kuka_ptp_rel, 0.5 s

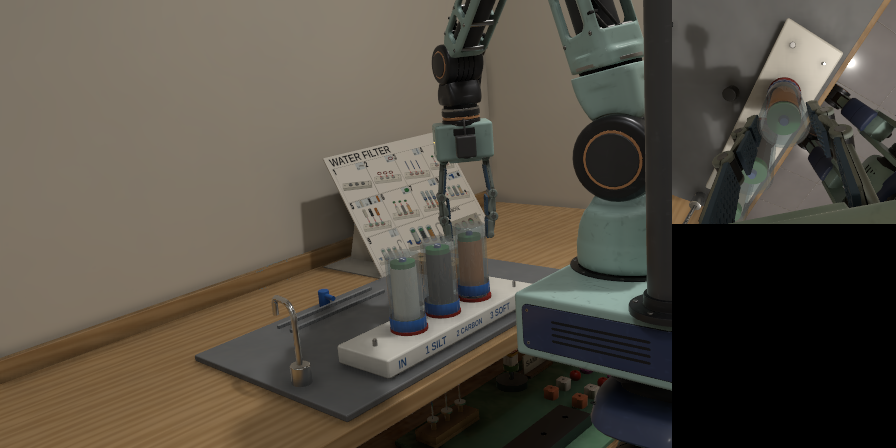R joints -4 11 -26 126 7 45 21, 376 -119 1035, 0 0 -100, -72 -69 0, 57. Torso joints 418. Base. Camera -392 891 1353, 72 -66 -22, -69 -72 -11

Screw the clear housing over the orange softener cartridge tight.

PTP_REL {A1 -7.02, A2 0.86, A3 -8.10, A4 0.10, A5 3.09, A6 0.12, A7 56.16}
GRIP(52.4)
